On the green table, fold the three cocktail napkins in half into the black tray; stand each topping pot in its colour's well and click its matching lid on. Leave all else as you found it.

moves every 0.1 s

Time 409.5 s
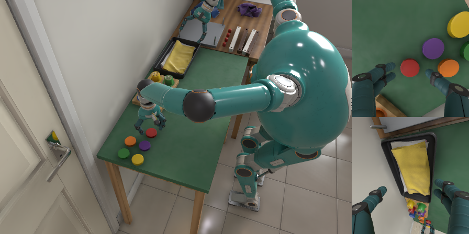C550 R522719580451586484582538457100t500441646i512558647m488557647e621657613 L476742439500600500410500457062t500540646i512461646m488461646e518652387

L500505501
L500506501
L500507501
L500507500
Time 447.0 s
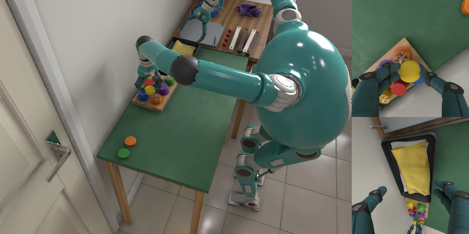C550 R522719580451586484582538457100t500441646i512558647m488557647e621657613 L473726486500600500410500457038t500528645i512473646m488472646e510649423

L504500535e500501534
L504500534e501502533
L503499532
L503500530
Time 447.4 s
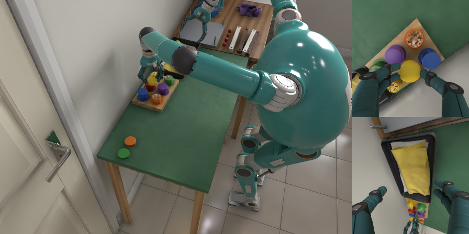C550 R522719580451586484582538457100t500441646i512558647m488557647e621657613 L475726501500600500410500457038t500528645i512473646m488472646e511651436

L503500528
L503500526
L503500524
L502501522
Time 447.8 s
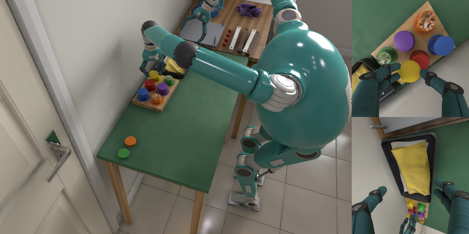C550 R522719580451586484582538457100t500441646i512558647m488557647e621657613 L476726512500600500410500457038t500528645i512473646m488472646e512654447

L502501520
L502504518
L502508516
L502511514
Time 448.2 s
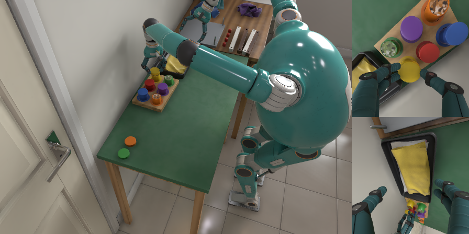C550 R522719580451586484582538457100t500441646i512558647m488557647e621657613 L477728520500600500410500457038t500528645i512473646m488472646e514658456

L501511511
L500507506
hold
hold
hold
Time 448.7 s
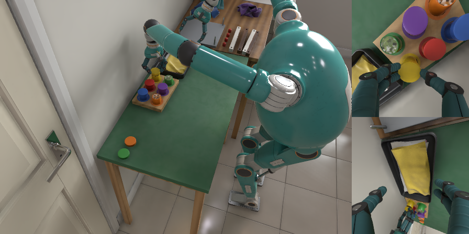C550 R522719580451586484582538457100t500441646i512558647m488557647e621657613 L477731522500600501410500457038t500528645i512473646m488472646e515661459

hold
L501501501499500499500
L501503501
L501505500
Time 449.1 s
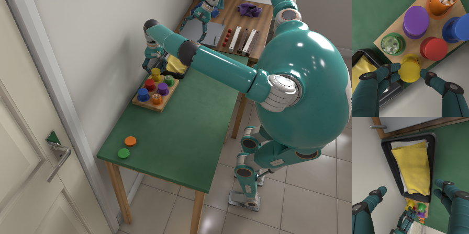C550 R522719580451586484582538457100t500441646i512558647m488557647e621657613 L478732522501600500410501457038t500528645i512473646m488472646e516661460

L500505499
L500505500
L499505500
L500505500
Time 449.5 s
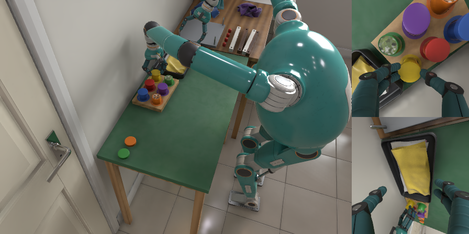C550 R522719580451586484582538457100t500441646i512558647m488557647e621657613 L477734522501600500410501457038t500528645i512473646m488472646e516663460

L500505500
L500504500
L500504500
L500505500
L500506500
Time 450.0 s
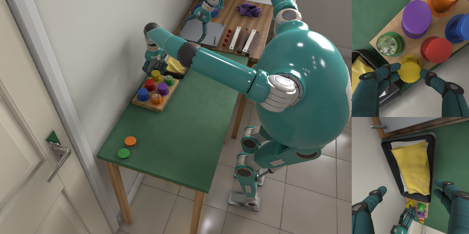C550 R523719580451586484582538457100t500441646i512558647m488557647e621657613 L477735522501600500410501457038t500528645i512473646m488472646e515663460

L500508500
L500509500
hold
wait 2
L500504500
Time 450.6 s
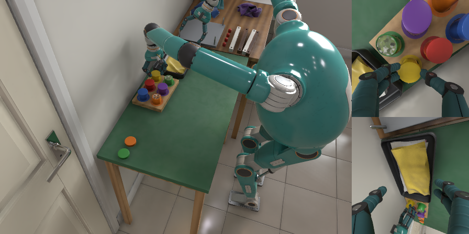C550 R523719580451586484582538457100t500441646i512558647m488557647e621657613 L477735522501600500410501457038t500528644i512473646m488472646e515664460

L500500500
L500497500
L500494500
L500492500
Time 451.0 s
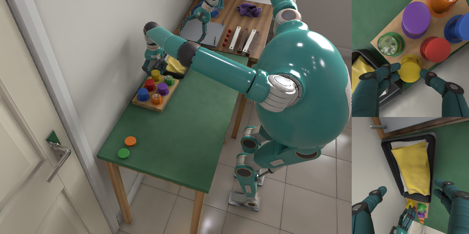C550 R522719580451586484582538457100t500441646i512558647m488557647e621657613 L477734522501600500410501457038t500528644i512473646m488472646e515663460

L500493500
hold
L500499500
hold
hold
Lm500528490
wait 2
L500501500
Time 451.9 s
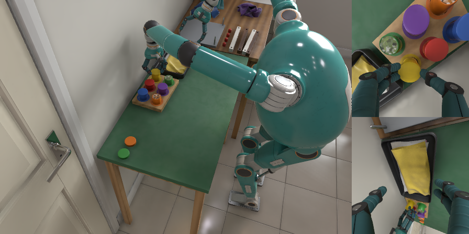C550 R522719580451586484582538457100t500441646i512558647m488557647e621657613 L477732522501600500410501457038t500528644i512473646m488472646e516662460

L499503500
L499505500
L500506499
L500506499
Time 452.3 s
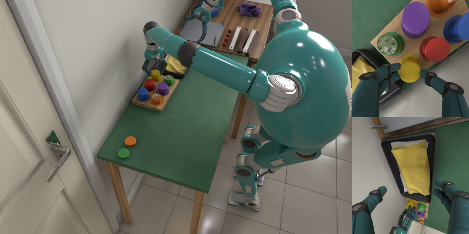C550 R522719580451586484582538457100t500441646i512558647m488557647e621657613 L477734522501600500410501457038t500528644i512473646m488472646e515663460

L500505500
hold
hold
Lt500476492i500521494m500521494
L500500500t500491498i500507499m500508499
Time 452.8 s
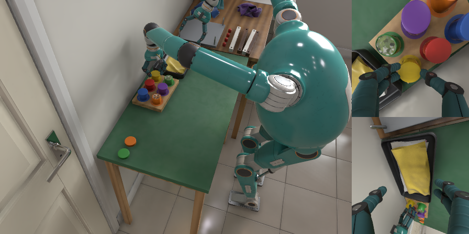C550 R522719580451586484582538457100t500441646i512558647m488557647e621657613 L477735522501600500410501457039t500528645i512473646m488472646e515664460

Lt500501500i500499500m500499500
Lt500502500i500498500m500498500
Lt500502500i500497500m500497500
Lt500503500i500496500m500496500
Lt500510500i500491500m500491500
Lt500509500m500493500
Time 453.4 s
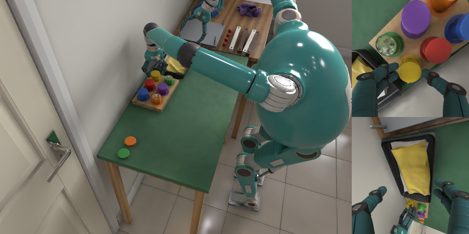C550 R522719580451586484582538457100t500441646i512558647m488557647e621657613 L477735522501600500410501457051t500534645i512466647m488466646e515664460

Lt500506500m500495500
hold
hold
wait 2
L500492500
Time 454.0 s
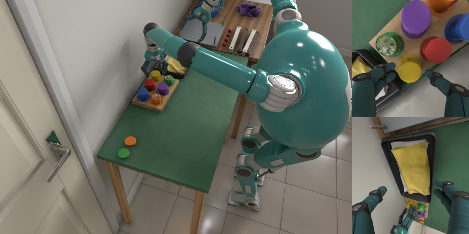C550 R522719580451586484582538457100t500441646i512558647m488557647e621657613 L477735522501600500410501457062t500540645i512461647m488461646e515664460

L500485500
L499483498
L499485493
L497487485
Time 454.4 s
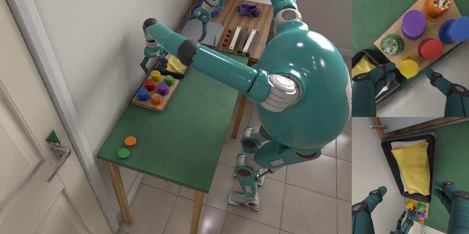C550 R522719580451586484582538457100t500441646i512558647m488557647e621657613 L477729521501600500410501457062t500540645i512461647m488461646e515660458

L494491478
L493496474
L494499472
L493500471
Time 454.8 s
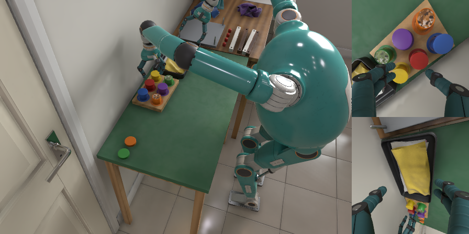C550 R522719580451586484582538457100t500441646i512558647m488557647e621657613 L474726510501600500410501457062t500540645i512461647m488461646e512655447

L492500469
L492500466e496491472
L492500464
L492500464
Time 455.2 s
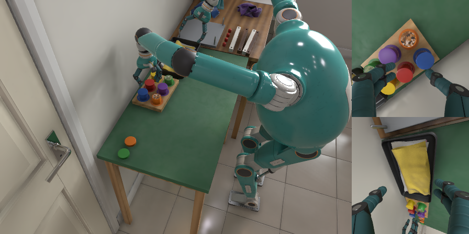C550 R522718580451586484582538457100t500441646i512558647m488557647e621656613 L471726496501600500410501457062t500540645i512461647m488461646e510652435

L492502462
L490499461
L490500460
L491501461
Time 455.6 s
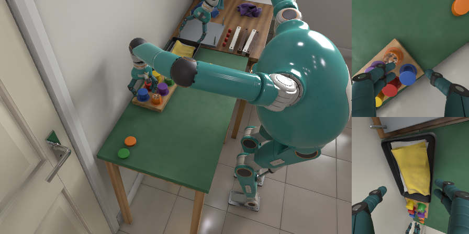C550 R522719580451586484582538457100t500441646i512558647m488557647e621656613 L467726478501600500410501457062t500540645i512461647m488461646e510651421

L491501461
L491501461
L491501462500500501500
L492501463
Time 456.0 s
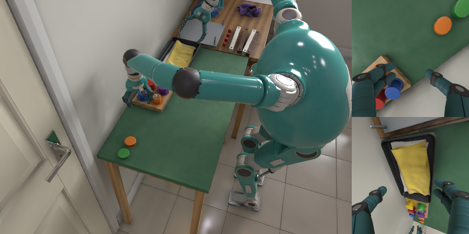C550 R522719580451586484582538457100t500441646i512558647m488557647e621656613 L463727461500600500410500457062t500540645i512461647m488461646e511651408

L492501465
L492501468e505499484
L492501469
L493500472
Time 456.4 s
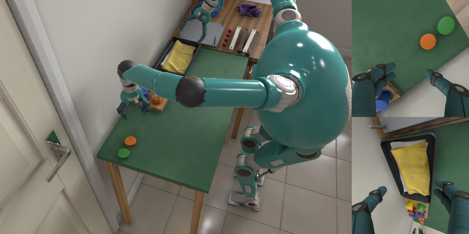C550 R523719580452586484582538457100t500441646i512558647m488557647e621658613 L459728447500600500410500457062t500540645i512461647m488461646e513651400

L494500475
L495505477
L495508479
L496513482
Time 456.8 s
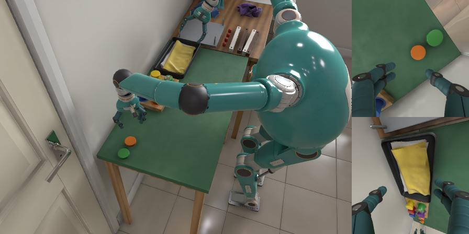C550 R522719580451586484582538457100t500441646i512558647m488557647e621657613 L457729436500600500410500457062t500540645i512461647m488461646e515653394

L497518484
L497521486
L497521488
L498520490
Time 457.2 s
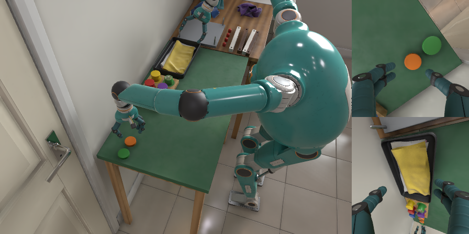C550 R522719580451586484582538457100t500441646i512558647m488557647e621657613 L455738430500600500410500457062t500540645i512461647m488461646e515657392

L498516491
L499509495
hold
hold
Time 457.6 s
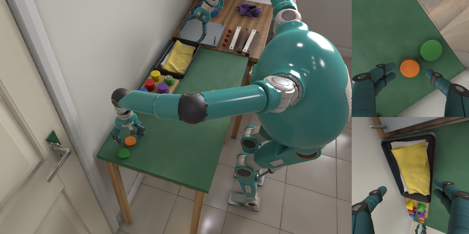C550 R522719580451586484582538457100t500441646i512558647m488557647e621657613 L455742428500600500410500457062t500540645i512461647m488461646e514659392

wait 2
L500501501
L500503501
L500505501
L499506501
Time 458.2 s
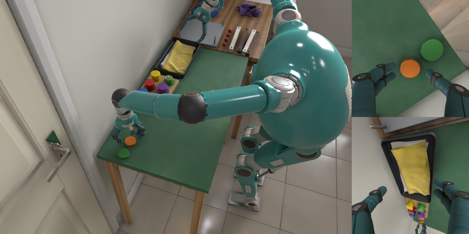C550 R522719580451586484582538457100t500441646i512558647m488557647e621657613 L454744428500600500410500457062t500540645i512461647m488461646e514659392

L500506501
L500506500
L500506500
L500506500
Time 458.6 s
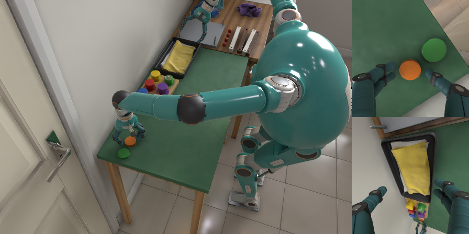C550 R522719580451586484582538457100t500441646i512558647m488557647e621657613 L454746428500600500410500457062t500540645i512461647m488461646e514661393

L500505500
L500504500
hold
L500501500
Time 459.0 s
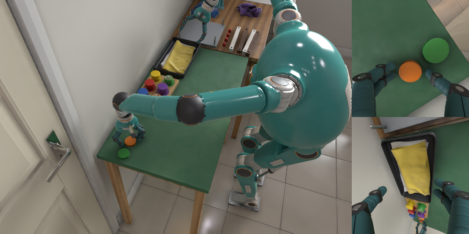C550 R522719580451586484582538457100t500441646i512558647m488557647e621657613 L454748429500600500410500457062t500540645i512461647m488461646e513661393

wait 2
Lt500496500i500504500m500504500
Lt500495500i500505500m500505500
Lt500495500i500505500m500505500
Lt500495500i500505500m500505500
Lt500496500i500505500m500505500
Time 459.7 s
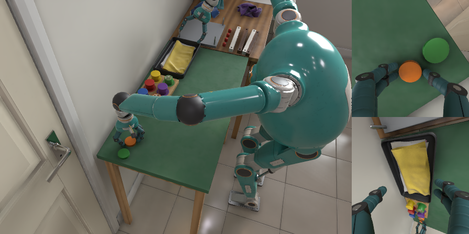C550 R522719580451586484582538457100t500441646i512558647m488557647e621657613 L454748429500600500410500457050t500534645i512467647m488467647e513662393

Lt500496500i500505500m500505500
Lt500496500i500505500m500505500
Lt500496500i500505500m500505500
Lt500501500i500505500m500501500
Lt500488497i500509498m500509498
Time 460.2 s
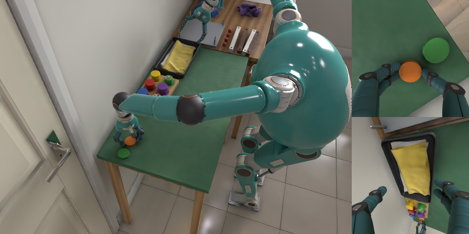C550 R522719580451586484582538457100t500441646i512558647m488557647e621657613 L454748429500600500410500457043t500532645i512472647m488471647e513662393

Lt500475492i500518495m500518495
Lt500465486i500525491m500526491
Lt500467486
Lt500467486i500527490m500528491
Lm500528490
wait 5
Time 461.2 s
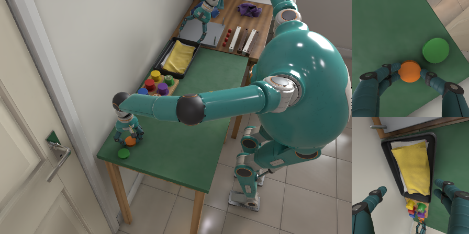C550 R522719580451586484582538457100t500441646i512558647m488557647e621657613 L454748428500600500410500457039t500528645i512473647m488472646e513662393

L500493500
L500485500
L500480501
L501478503e504486500
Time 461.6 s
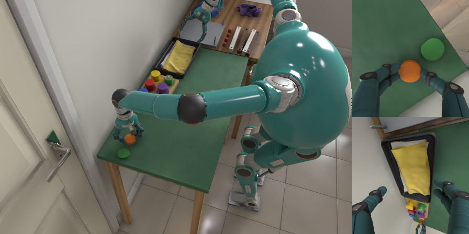C550 R522719580451586484582538457100t500441646i512558647m488557647e621657613 L454743429500600500410500457038t500528645i512473647m488472646e514659392

L503476508
L505473513
L508475517
L510478522
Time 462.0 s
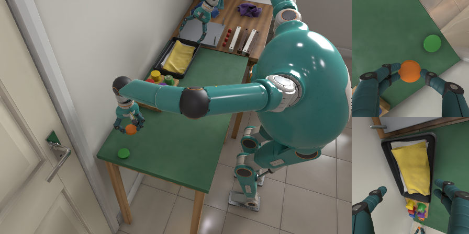C550 R522719580451586484582538457100t500441646i512558647m488557647e621657613 L457732434500600500410500457038t500528645i512473647m488472646e516653393

L511486525
L511493526
L512497527
L514498530
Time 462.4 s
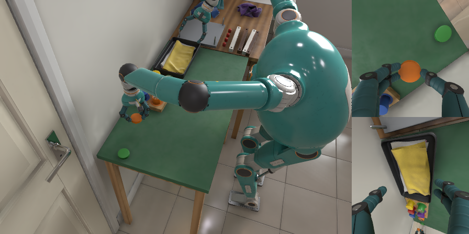C550 R522719580451586484582538457100t500441646i512558647m488557647e621657613 L462727445500600500410500457038t500528645i512473647m488472646e515650396

L516498533
L516498534
L516499535e496494520
L516499535e496494522
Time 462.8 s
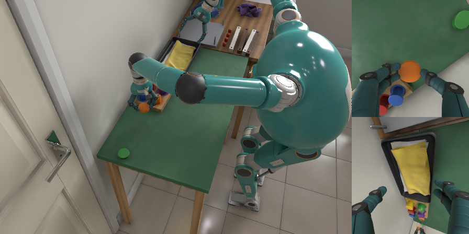C550 R522719580451586484582538457100t500441646i512558647m488557647e621657613 L469727460500600500410500457038t500528645i512473647m488472646e513648404

L515499533e497495520
L514499530
L512499527
L511500525
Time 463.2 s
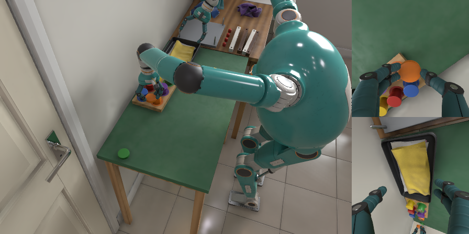C550 R522719580451586484582538457100t500441646i512558647m488557647e621657613 L475726473500600500410500457038t500528645i512473647m488472646e512647412

L510504522
L509508518
L507511514
L505511511
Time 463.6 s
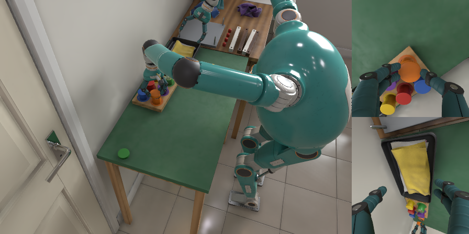C550 R522719580451586484582538457100t500441646i512558647m488557647e621657613 L479729481500600500410500457038t500528645i512473647m488472646e511648418

L503507506
L501502502
hold
hold
hold
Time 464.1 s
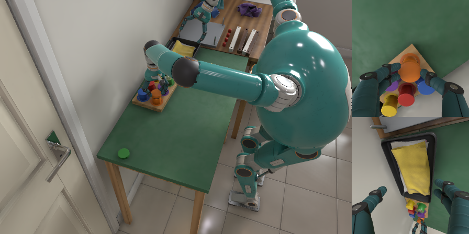C550 R522719580451586484582538457100t500441646i512558647m488557647e621657613 L480731483500600500410500457038t500528645i512473647m488472646e511648420

L500502500500500499500
L500503500
L500505500
L500506501
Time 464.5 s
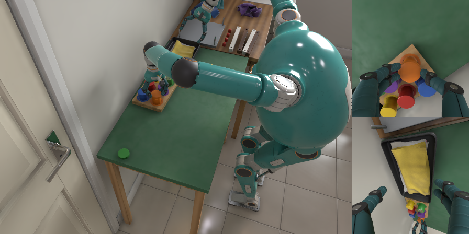C550 R522719580451586484582538457100t500441646i512558647m488557647e621657613 L480733483501600500410501457038t500528645i512473647m488472646e510649420

L500506500
L500505500
L500504500
L500504500
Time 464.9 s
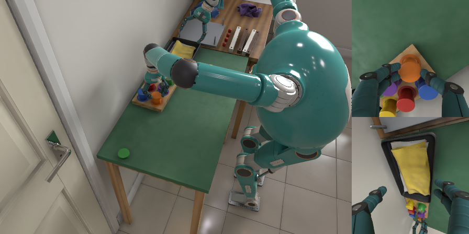C550 R522719580451586484582538457100t500441646i512558647m488557647e621657613 L480735483501600500410501457038t500528645i512473647m488472646e510650420

L500505500
L501505500
L501505500
L501506500
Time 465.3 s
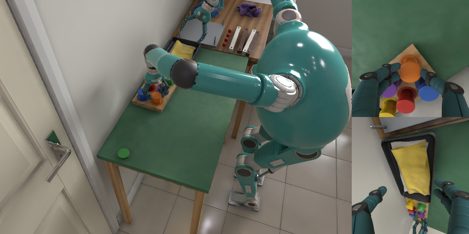C550 R523719580451586484582538457100t500441646i512558647m488557647e621657613 L480736483501600500410501457038t500528645i512473646m488473646e510651421

L500508500
L500509500
hold
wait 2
L501504500
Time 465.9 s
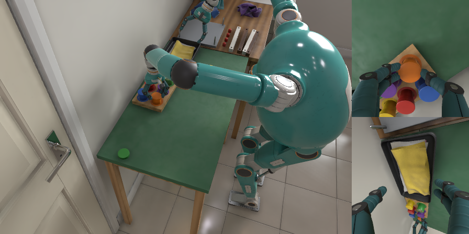C550 R523719580451586484582538457100t500441646i512558647m488557647e621657613 L480736483501600500410501457038t500528645i512473646m488473646e510651421

L500499500
L500496500
L500493500
L500491500
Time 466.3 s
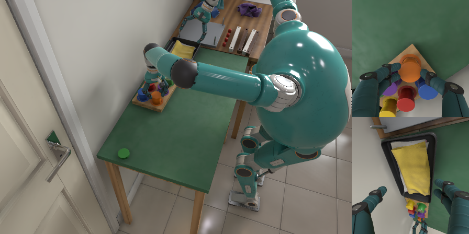C550 R522719580451586484582538457100t500441646i512558647m488557647e621657613 L480734483501600500410501457038t500528645i512473646m488473646e510650420

L500493500
hold
L500499500
hold
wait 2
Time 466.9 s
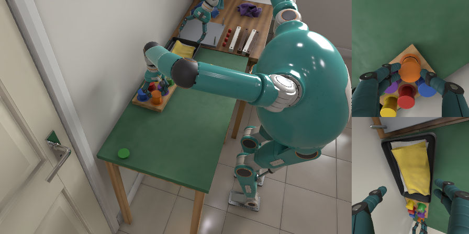C550 R522719580451586484582538457100t500441646i512558647m488557647e621657613 L480733483501600500410501457038t500528645i512473646m488473646e510650420

L500502500
L500503500499500500500
L500505500
L500507500
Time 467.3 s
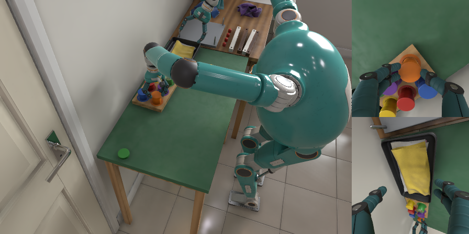C550 R522719580451586484582538457100t500441646i512558647m488557647e621657613 L480734483501600499410500457038t500528645i512473646m488473646e510650421

L500507500
L500505500
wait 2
Lt500483495i500514496m500514497
Lt500499500i500501500m500501500
Lt500501500i500499500m500499500
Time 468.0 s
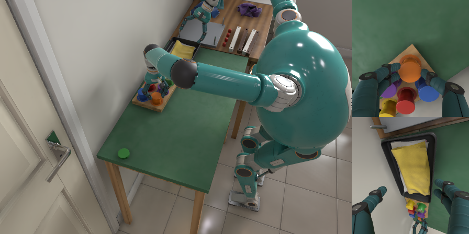C550 R523719580451586484582538457100t500441646i512558647m488557647e621657613 L480736483501600499410500457042t500530645i512472647m488471647e510651421

Lt500502500i500498500m500498500
Lt500503500i500497500m500497500
Lt500507500i500491500m500492500
L500500500t500509500i500490500m500491500
Lt500506500i500493500
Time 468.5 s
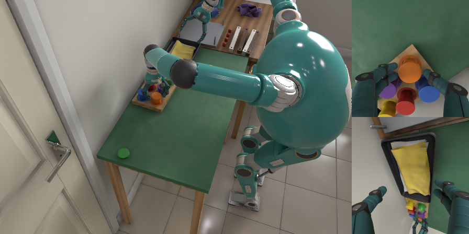C550 R522719580451586484582538457100t500441646i512558647m488557647e621657613 L480736483501600499410500457056t500537645i512464647m488464647e509651421

hold
L500498500
L500492500
L500485499
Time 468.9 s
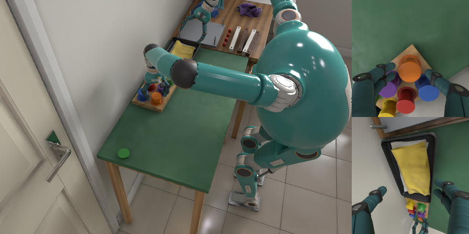C550 R522719580451586484582538457100t500441646i512558647m488557647e621657613 L480734483501600499410500457061t500539645i512461647m488461647e510651421

L499483497
L497484493e504490493
L493488485e504492488
L490492477e504495482
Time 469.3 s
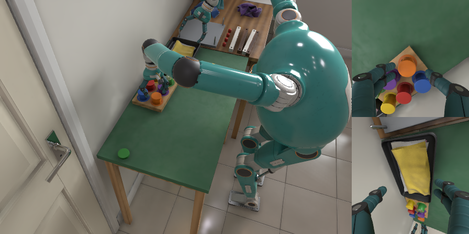C550 R522719580451586484582538457100t500441646i512558647m488557647e621657613 L478728480501600499410500457061t500539645i512461647m488461647e511647417

L489497473500500500500
L487498472
L487501469
L486500467
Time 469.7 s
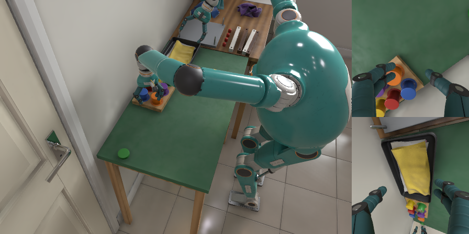C550 R522719580451586484582538457100t500441646i512558647m488557647e621657613 L473727467501600500410501457061t500539645i512461647m488461647e512647408

L485501466
L484501465
L484501463
L484501463
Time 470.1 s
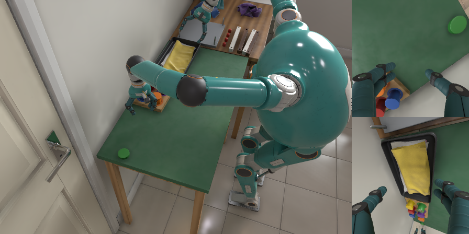C550 R522719580451586484582538457100t500441646i512558647m488557647e621657613 L466727452501600500410501457061t500539645i512461647m488461647e514649399

L485501463
L485501464e506502485
L485501466e505502488
L486501468e504503490
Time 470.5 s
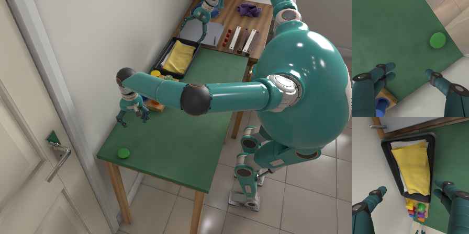C550 R522719580451586484582538457100t500441646i512558647m488557647e621657613 L459728436501600500410501457061t500539645i512461647m488461647e516651392

L487502470
L488502472
L489503475500500501500
L491506478
